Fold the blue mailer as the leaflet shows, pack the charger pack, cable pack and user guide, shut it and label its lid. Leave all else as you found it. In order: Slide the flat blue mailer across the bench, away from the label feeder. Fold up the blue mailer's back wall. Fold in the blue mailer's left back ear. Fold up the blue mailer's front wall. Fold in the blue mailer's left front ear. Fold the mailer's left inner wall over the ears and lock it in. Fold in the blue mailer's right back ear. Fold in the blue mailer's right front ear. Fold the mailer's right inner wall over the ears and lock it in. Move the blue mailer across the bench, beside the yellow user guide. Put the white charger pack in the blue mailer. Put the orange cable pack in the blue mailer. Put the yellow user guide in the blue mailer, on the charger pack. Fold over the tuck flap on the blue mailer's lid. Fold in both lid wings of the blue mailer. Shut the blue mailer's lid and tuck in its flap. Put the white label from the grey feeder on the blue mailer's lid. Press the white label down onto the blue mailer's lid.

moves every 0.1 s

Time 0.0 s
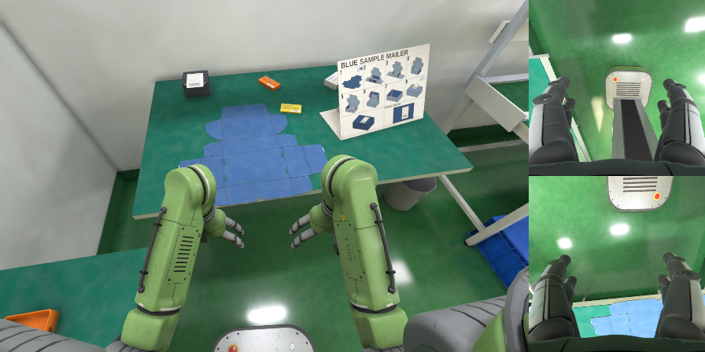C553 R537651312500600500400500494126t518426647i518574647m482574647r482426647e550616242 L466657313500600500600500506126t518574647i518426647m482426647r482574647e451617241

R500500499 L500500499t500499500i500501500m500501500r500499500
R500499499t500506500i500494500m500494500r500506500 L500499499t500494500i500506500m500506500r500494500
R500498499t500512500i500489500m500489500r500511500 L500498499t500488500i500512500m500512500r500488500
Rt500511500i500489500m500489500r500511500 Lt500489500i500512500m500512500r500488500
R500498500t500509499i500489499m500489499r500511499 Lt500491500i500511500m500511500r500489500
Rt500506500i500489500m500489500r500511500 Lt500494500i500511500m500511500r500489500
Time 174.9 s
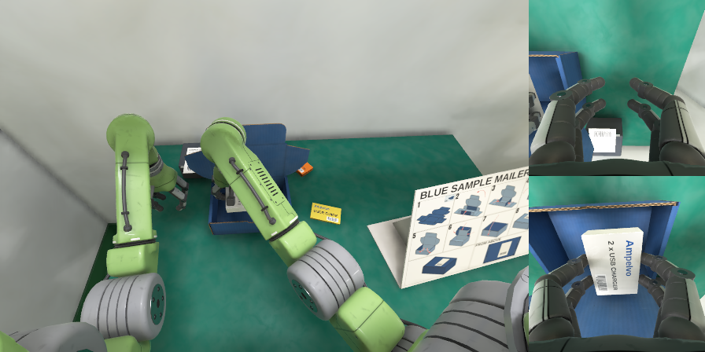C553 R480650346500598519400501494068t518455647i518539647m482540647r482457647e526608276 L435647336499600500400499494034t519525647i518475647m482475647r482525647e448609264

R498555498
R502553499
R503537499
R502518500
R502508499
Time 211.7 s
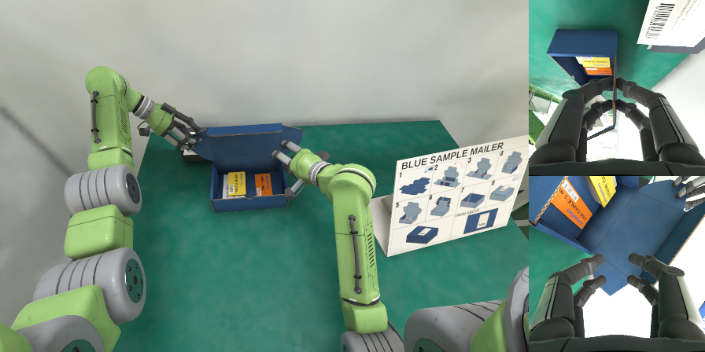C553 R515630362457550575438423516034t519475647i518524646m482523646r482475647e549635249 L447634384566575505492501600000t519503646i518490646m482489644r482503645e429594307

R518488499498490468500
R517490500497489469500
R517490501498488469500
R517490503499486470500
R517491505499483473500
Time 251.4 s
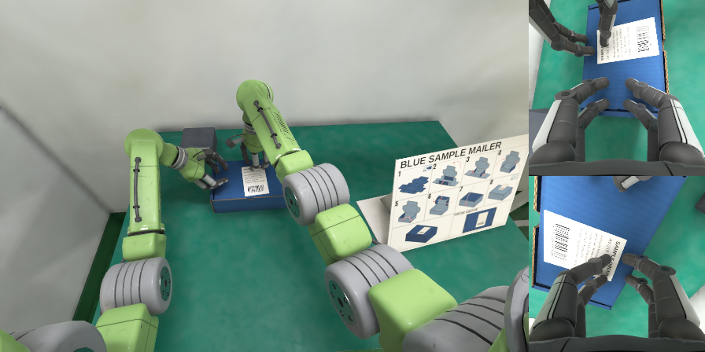C553 R492656380496600499450499587014t518485646i518515646m482520648r482477648e524595311 L466653365556579526508526404021t518519647i518481646m482481647r482518646e445619275

R505512498m500507502r500503501
R506510495499497501500m500506502r500504500
R507508491499495501500m500504502r500505500 Lr500505502
R507506489498495501500m500501501r500505499
R506505484497496500500m500497500r500504499
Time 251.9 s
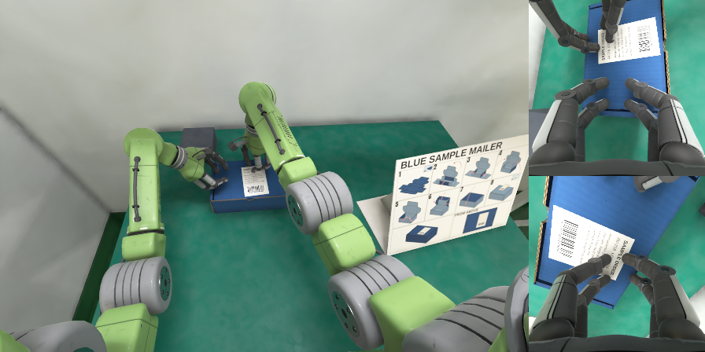C553 R494655377496600499446498584014t518485646i518515646m482528650r482483648e525597306 L466653365556579526508526404021t518519647i518481646m482481647r482520646e445619274

R506505475m500492499
R506506467498499500500m500489499r500502499e504506487 Le500508501
R506505464m500488498r500501499
R504505465m500489498
R499504469m500491498 Lr500503502
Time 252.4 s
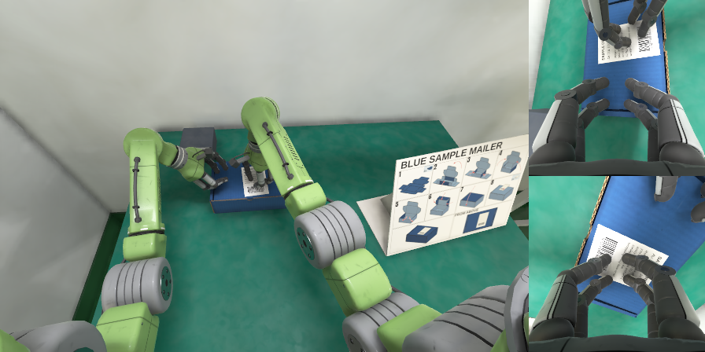C553 R495656361496600499444498583014t518485646i518515646m482516647r482485647e529602293 L466653365556579526508526404021t518519647i518481646m482481647r482519646e445620275

R493503480m500494498
R488502497m500496499
R487501513
R490500525m500501500
R494500531m500504500
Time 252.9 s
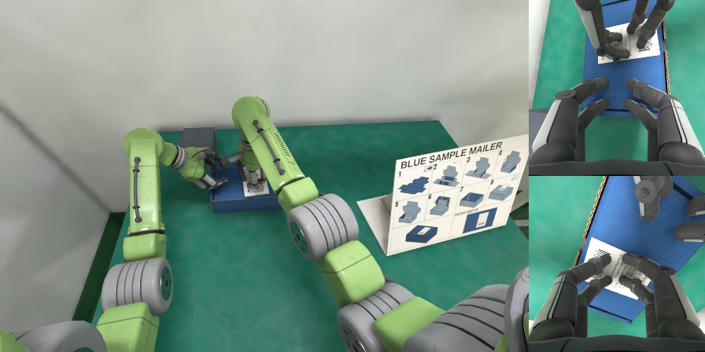C553 R490656365496600497444500583014t518485646i518515646m482511646r482485646e526600296 L466653365556579526508526404021t518519647i518481646m482481647r482519646e445620275

R496501533m500505501
R500494528 L499498500
R510476515e502493511 L492481499
R523463502t500494500i500505500m500507500r500495500e511496499 L481465498t500504500i500496500m500496500r500508501e497491502
R537465492t500489500i500511500m500511500r500489500 L470459495t500510500i500490500m500490500r500509499
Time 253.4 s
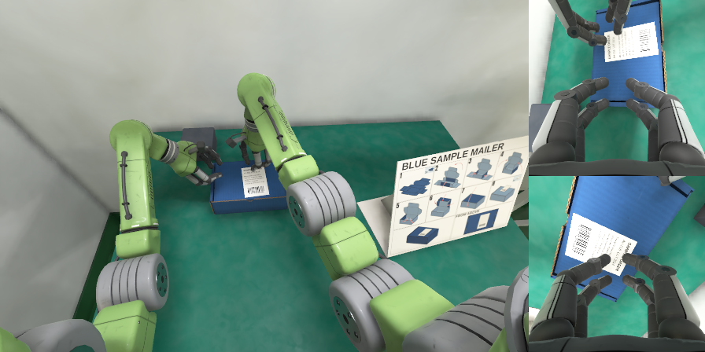C553 R493649373496600497444500583015t518484646i518516646m482516647r482484647e526595303 L462647363556579526509526404023t518519647i518481647m482481647r482523648e444618273

R548476487t500484500i500516500m500516500r500484500 L463464494t500514500i500486500m500486500r500511498
R553482487t500487500i500514500m500514500r500486500 L460467495
R554485489 L466474497
R553486490 L481486499r500502500
R554486489 L494495499
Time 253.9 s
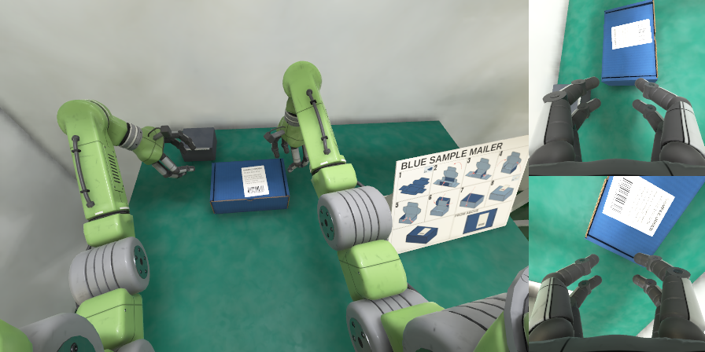C553 R521638368495600498444499583049t518467646i518533647m482533646r482468647e538594296 L445632362556579526508526404050t518533647i518467647m482467647r482533646e436609278

R554485488
R547486489e518496492
R527491493e510498497
R509497497e503499501
Re499499502
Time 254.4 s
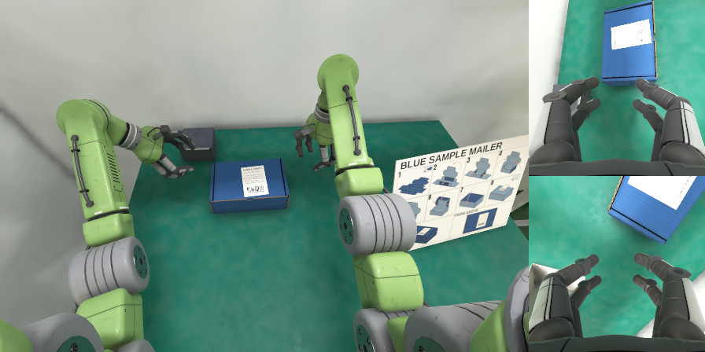C553 R536634366495600497444500583049t518467646i518533647m482533646r482467647e545592293 L445632362556579526508526404050t518533647i518467647m482467647r482534647e436609278

hold
R500500498
hold
L501498497
L501498497
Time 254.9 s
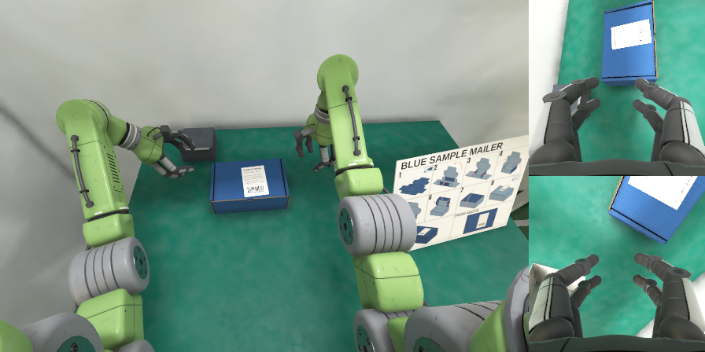C553 R536634365496600497444500583049t518467646i518533647m482533646r482467647e545592293 L445632362556579526508526404050t518533647i518467647m482467647r482534647e436609278

hold
hold
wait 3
L500499498
hold
hold
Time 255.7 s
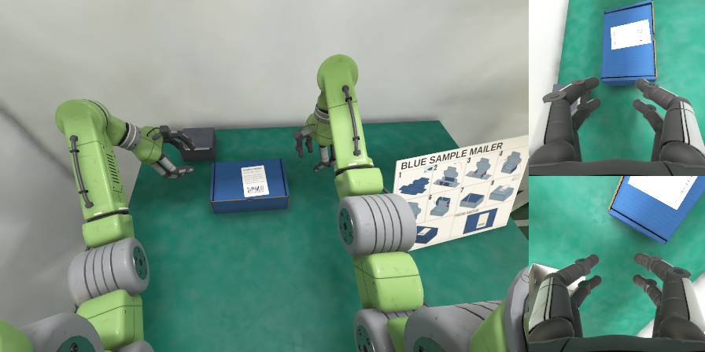C553 R536634365496600497444500583049t518467646i518533647m482533646r482467647e545592293 L445632362556579526508526404050t518533647i518467647m482467647r482533647e436609277

hold
hold
hold
hold
hold
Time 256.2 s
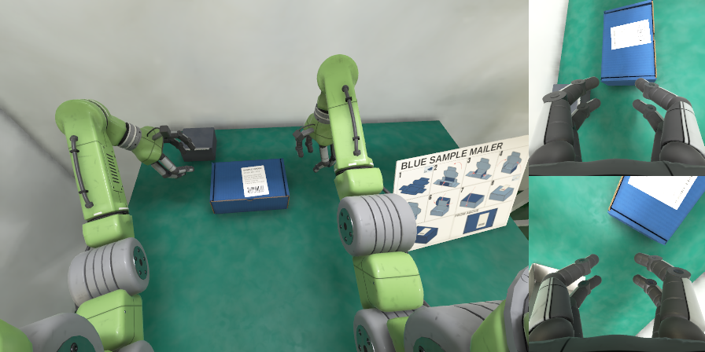C553 R536634365496600497444500583049t518467646i518533647m482533646r482467647e545592293 L445632362556579526508526404050t518533647i518467647m482467647r482534647e436609277

done
